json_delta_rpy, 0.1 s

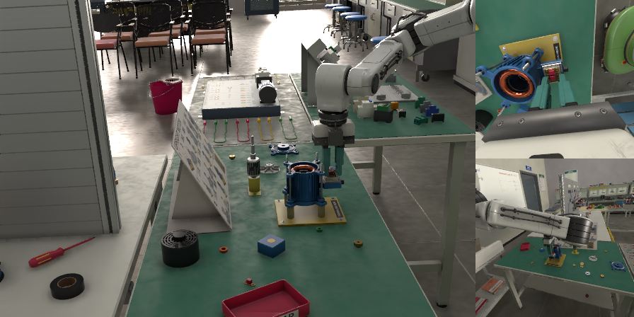R 683 -119 857, 0 0 -100, -100 1 0, 19. Base. Camera 916 1110 1369, 0 -93 -36, -100 2 -5

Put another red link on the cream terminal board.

{"arm": {"position": {"x": 0.4, "y": 0.2, "z": 10.0}, "rotation": {"roll": -0.1, "pitch": 0.0, "yaw": -0.8}}}
